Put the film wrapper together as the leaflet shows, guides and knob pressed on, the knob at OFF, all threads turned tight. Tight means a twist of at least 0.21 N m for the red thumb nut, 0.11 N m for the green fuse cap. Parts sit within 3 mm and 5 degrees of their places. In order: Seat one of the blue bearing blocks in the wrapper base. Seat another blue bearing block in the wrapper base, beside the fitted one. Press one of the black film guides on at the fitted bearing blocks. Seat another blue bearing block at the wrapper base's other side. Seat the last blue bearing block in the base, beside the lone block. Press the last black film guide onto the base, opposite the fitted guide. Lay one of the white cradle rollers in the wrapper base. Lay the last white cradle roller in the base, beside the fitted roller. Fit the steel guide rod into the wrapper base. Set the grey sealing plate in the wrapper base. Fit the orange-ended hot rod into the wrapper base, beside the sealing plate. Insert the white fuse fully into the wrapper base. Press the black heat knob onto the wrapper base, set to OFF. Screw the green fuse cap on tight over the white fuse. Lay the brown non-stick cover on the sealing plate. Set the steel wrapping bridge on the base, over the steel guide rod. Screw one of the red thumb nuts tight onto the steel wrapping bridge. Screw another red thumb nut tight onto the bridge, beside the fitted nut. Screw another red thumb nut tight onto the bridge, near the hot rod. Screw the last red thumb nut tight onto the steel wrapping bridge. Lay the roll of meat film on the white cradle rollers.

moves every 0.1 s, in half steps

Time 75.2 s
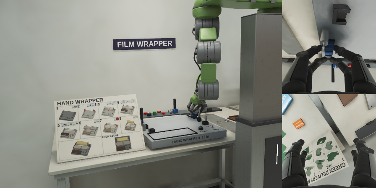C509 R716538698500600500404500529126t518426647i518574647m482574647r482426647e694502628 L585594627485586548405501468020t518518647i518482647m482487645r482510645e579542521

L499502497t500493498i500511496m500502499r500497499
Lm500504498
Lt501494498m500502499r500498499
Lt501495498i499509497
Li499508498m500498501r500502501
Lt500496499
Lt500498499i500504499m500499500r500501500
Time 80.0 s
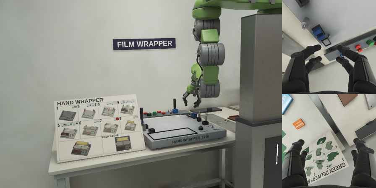C509 R716538697500600500404500529126t518426647i518574647m482574647r482426647e695502628 L581581634488591540404479518041t518529647i518471646m482471646r482529646e583541534

L487500513489534513500
L489500513489534513500
L489500515490534511500
L487502513490536511500
L489502513490536511500
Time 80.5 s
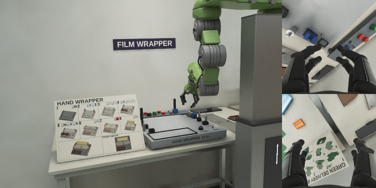C509 R716538697500600500404500529126t518426647i518574647m482574647r482426647e695502628 L579581638489593535416472547041t518529647i518471646m482471646r482529646e584541541

L489500513490536511500
L489500513491534510500
L489500513491534510500
L489502513491536510500
L487502513491536510500
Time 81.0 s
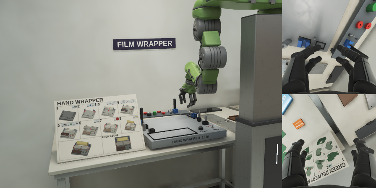C509 R716538697500600500404500529126t518426647i518574647m482574647r482426647e695502628 L576582642491595529442471576041t518529647i518471646m482471646r482529646e584539548

L487502513491536510500
L489500513491536508500
L489500513491536508500
L487500513493538508500
L487500513491538508500
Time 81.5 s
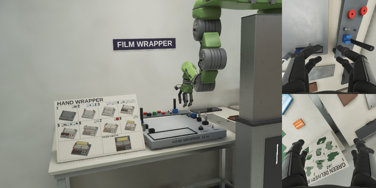C509 R716538697500600500404500529126t518426647i518574647m482574647r482426647e695502628 L573583646492597524473475593041t518529647i518471646m482471646r482529646e583537555

L489502513492536506500
L490502511492534506500
L494500506497522503500
Le498486506
L499498497500500500500
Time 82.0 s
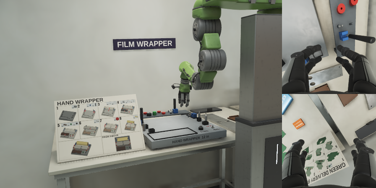C509 R716538698500600500404500529126t518426647i518574647m482574647r482426647e695502628 L571583649494598521497479598041t518529647i518471646m482471646r482529646e582535560

hold
hold
L494500504497516503500
L490502511494530504500
L489502513492536504500
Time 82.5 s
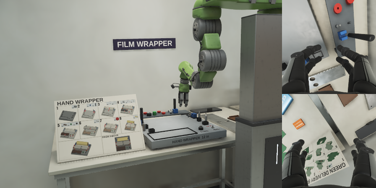C509 R716538697500600500404500529126t518426647i518574647m482574647r482426647e695502628 L571583651494598519507482598041t518529647i518471646m482471646r482529646e582534563

L489502513492538504500
L487500513492538504500
L487500513492538504500
L487500513492538504500
L489500513492536504500
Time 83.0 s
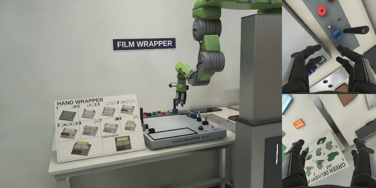C509 R716538697500600500404500529126t518426647i518574647m482574647r482426647e695502628 L568584655496599513542490590041t518529647i518471646m482471646r482529646e581531570

L489500513493536502500
L489500513495538503500
L487502513495538503500
L487502513493538502500
L489500513494538500500
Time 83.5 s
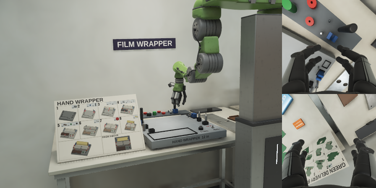C509 R716538697500600500404500529126t518426647i518574647m482574647r482426647e695502628 L565585659497600507570497571041t518529647i518471646m482471646r482529646e579527578

L489500513494538500500
L490502511494536500500
L489502513494536500500
L487500513494538498500
L488500511496536499500
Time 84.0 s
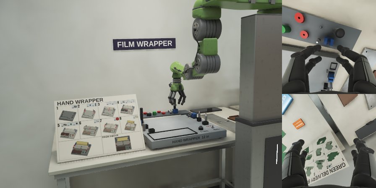C509 R716538697500600500404500529126t518426647i518574647m482574647r482426647e695502628 L563585663499600501590500543041t518529647i518471646m482471646r482529646e577523586

L491508508496528499500
L494512504498518499500
L497510501
hold
hold
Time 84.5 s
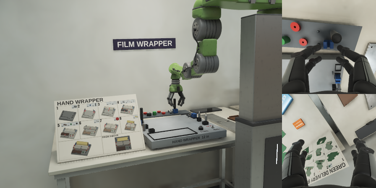C509 R716538697500600500404500529126t518426647i518574647m482574647r482426647e695502628 L562588665500600500596500529041t518529647i518471646m482471646r482529646e576522588

hold
hold
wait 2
L497510497
L496522494
L496528494
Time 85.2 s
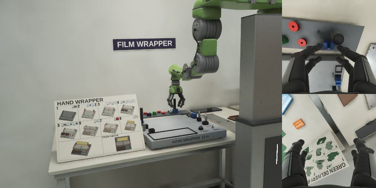C509 R716538697500600500404500529126t518426647i518574647m482574647r482426647e695502628 L561591664500600500596500529041t518529647i518471646m482471646r482529646e576523588

Re499502502 L497526497e499502504
L499526497
L499522496
L499514496
hold
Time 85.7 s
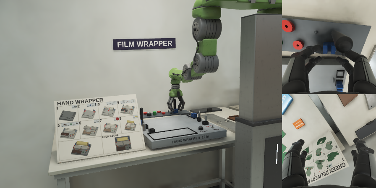C509 R716538697500600500404500529126t518426647i518574647m482574647r482426647e695502628 L561596664500600500596500529041t518529647i518471646m482471646r482529646e576524589

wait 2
L499498497t500497500i500502500m500502500r500498500
Lt500495500i500505500m500505500r500495500
Lt500495500
Lt500495500i500505500m500505500r500496500
Li500504500m500504500r500496500
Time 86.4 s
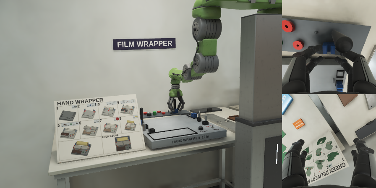C509 R716538697500600500404500529126t518426647i518574647m482574647r482426647e695502628 L561596664500600500596500529032t518524647i518475647m482476646r482524646e576524589

Lt500487495i500519494m500518494r500482494
Lt500475489i500535483m500533484r500466484
Lt500472486i500539479m500535481r500465481
L499498497t500478490i500532485m500516492r500484492
L499490497t500481493i500527490m500507498r500493498
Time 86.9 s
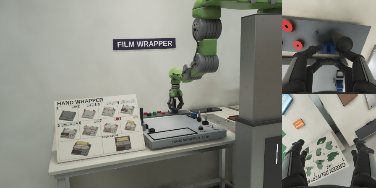C509 R716538697500600500404500529126t518426647i518574647m482574647r482426647e695502628 L561596664500600500596500529027t518521646i518477646m482495639r482505639e576524589

L499482497t500486496i500521493m500502501r500498501
L499474497t500488497i500517495m500499502r500501502
L499468496t500491498i500514496m500496502r500504502
L499466497t500492498i500511497m500494502r500507502
L499472497t500494498i500509498m500492502r500508502
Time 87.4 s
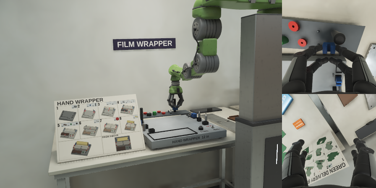C509 R716538697500600500404500529126t518426647i518574647m482574647r482426647e695502628 L561589664500600500596500529029t518522647i518477646m482491643r482509643e576522588

L499484497t500495499i500507499m500492503r500508503
Li500506499m500493502r500506502
Lt500496499i500505499r500505502
Lm500497501
L499498496500498500500t500497499i500504499m500497501r500503501
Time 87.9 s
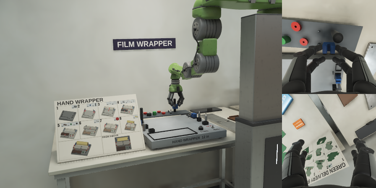C509 R716538697500600500404500529126t518426647i518574647m482574647r482426647e695502628 L561588664500600500596500529030t518522647i518476647m482482645r482518646e576522588

L502496492500492500500
L507492490501484498500
L511494485499474496500r500501500
L514498482499466496500i500505499
L517500480499462496500t500496499i500506499m500501500r500499500
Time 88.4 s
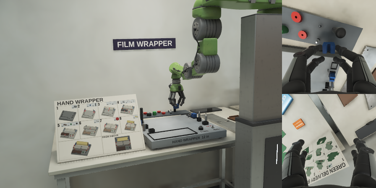C509 R716538697500600500404500529126t518426647i518574647m482574647r482426647e695502628 L563587662502600500589498546030t518522647i518476647m482480646r482520646e576523586

L517500480497462495500i500507498m500502499r500498499
L517500480497462495500t500495498
L517500480497462497500
L517502478497462497500i500506498
L517500480497462495500t500494498i500510497m500503499r500497499
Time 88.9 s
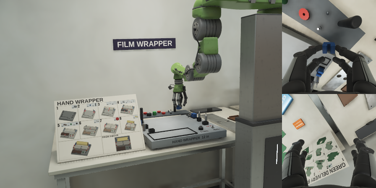C509 R716538697500600500404500529126t518426647i518574647m482574647r482426647e695502628 L568587657506600499567497574030t518522647i518476647m482482645r482518645e578526581

L517500480496462494500t500491498i500514496m500507498r500493498
L517500480495464496500t500489497i500516495m500509497r500491497
L517502478495464496500
L517500480497462497500t500491497i500512496m500501500r500499500
L517500478495462496500t500494498i500510497m500496502r500504502
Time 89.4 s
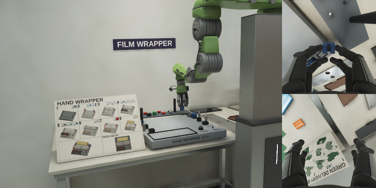C509 R716538697500600500404500529126t518426647i518574647m482574647r482426647e695502628 L573588652510600498537498593029t518522647i518477647m482490643r482510643e579528577

L517500478495462496500t500495498i500508498m500494502r500506502
L515500480495462496500t500496499i500507498m500494502r500506502
L517502480495464496500i500506499m500495502r500505502
L517502480493464496500t500496499i500505499m500496501r500504501
L517500480493462496500
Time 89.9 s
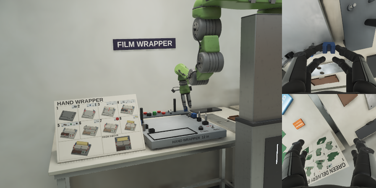C509 R716538697500600500404500529126t518426647i518574647m482574647r482426647e695502628 L578588647514599497503502600030t518522647i518476647m482483646r482518646e580531573

L517500480493462496500i500505499m500498500r500502500
L517500480495464496500r500501500
L514502482494468498500t500494499i500508498m500502500r500498500
L511506485494474498500t500493498i500511497m500505499r500495499
L506514489496484499500t500492498
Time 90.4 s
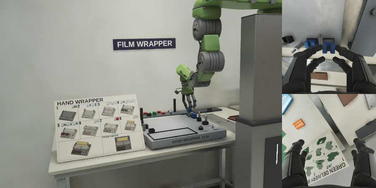C509 R716538697500600500404500529126t518426647i518574647m482574647r482426647e695502628 L583588643517598497474508596030t518522647i518476647m482482646r482519646e581533569

L502520494t500494498i500509497m500502499r500498499
L499514497t500495498i500508498m500499500r500501500
L498506499t500496499i500506499m500497501r500503501
Lm500496501r500504501
Lt500497499i500505499
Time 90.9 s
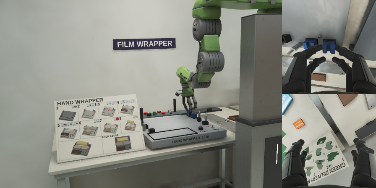C509 R716538698500600500404500529126t518426647i518574647m482574647r482426647e695502628 L583592643518598496470509595030t518522647i518476647m482483645r482517645e581534568

hold
Lm500498500r500502500
Lt500496499m500499500r500501500
Lt500494498i500509497m500503499r500497499
Lt500492498i500512496m500507498r500493498
Lt500491498i500514496m500508498r500492498
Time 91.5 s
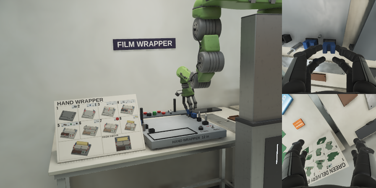C509 R716538697500600500404500529126t518426647i518574647m482574647r482426647e695502628 L583592643518598496470509595029t518522647i518477647m482484645r482516645e581534568

L499498497501500498500t500491497i500513496
L497498497499500496500t500492498i500510497m500501500r500499500
L496498499498500493500t500494498i500508498m500497501r500503501
L496502499t500495499i500507499m500495502r500505502
L499506497t500496499i500506499m500495502r500505502
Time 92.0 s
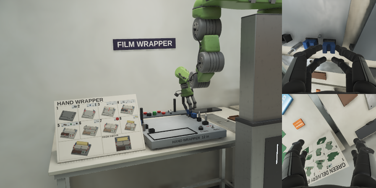C509 R716538697500600500404500529126t518426647i518574647m482574647r482426647e695502628 L583592643521598495470511595030t518522647i518476647m482485645r482516645e581534569

L499508496t500497499i500505498m500496501r500504501
L499504497i500505499m500497501r500503501
L496502499m500497500r500503500
L494500500i500504499
L494500500t500497499m500498500r500502500
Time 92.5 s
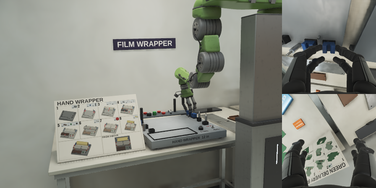C509 R716538697500600500404500529126t518426647i518574647m482574647r482426647e695502628 L582593643521598495470511595031t518522647i518476647m482481646r482520646e580535569

Lt500496499i500506498m500501500r500499500
L496500499t500493498i500511497m500505499r500495499
L497502497502500501500t500491498i500514496m500508498r500492498
L501504496504500508500
L506506496505500516500t500494498i500511497m500502499r500498499
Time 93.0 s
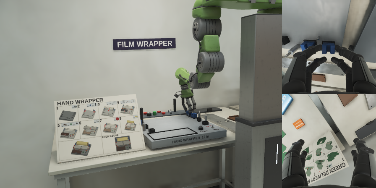C509 R716538697500600500404500529126t518426647i518574647m482574647r482426647e695502628 L582594643517598497470508595029t518521647i518476647m482487644r482513644e581535569

L508506494507500519500t500496499i500509498m500498501r500502501
L508504494507500519500i500507498m500496501r500504501
L508504496506500514500t500497499i500506499m500495502r500505502
L505504497503500509500m500496501r500504501
L501502496t500497499i500505499m500497501r500503501
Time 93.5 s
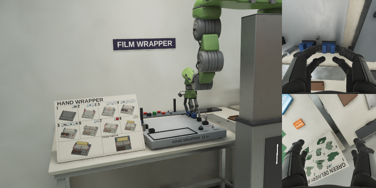C509 R716538697500600500404500529126t518426647i518574647m482574647r482426647e695502628 L584595643504600501469500595030t518522647i518476647m482482646r482518646e583537565

Lm500498500r500502500
Li500504499m500498500r500502500
Lt500497499
hold
Lt500496499i500507498m500502500r500498500
hold
Lt500499500i500502500m500501500r500499500
Lt500501500i500499500m500498500r500502500
Lt500501500i500498500m500497500r500503500
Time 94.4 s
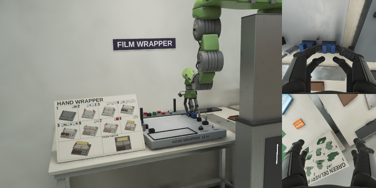C509 R716538697500600500404500529126t518426647i518574647m482574647r482426647e695502628 L584595643504600501469500595032t518523647i518475647m482481646r482520646e583537565

Lt500502500i500497500m500496500r500504500
Lt500503500i500497500m500496500r500504500
Lt500504500i500496500m500495500r500505500
Li500499500
Lm500496501
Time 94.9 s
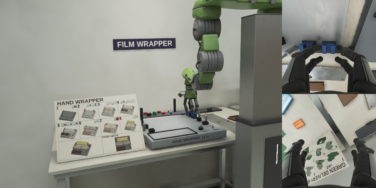C509 R716538697500600500404500529126t518426647i518574647m482574647r482426647e695502628 L584596643504600501469500595040t518528647i518472647m482475646r482526646e583537565

Lr500502501
Lt500500499
hold
L499498497
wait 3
L499484497
L499470497
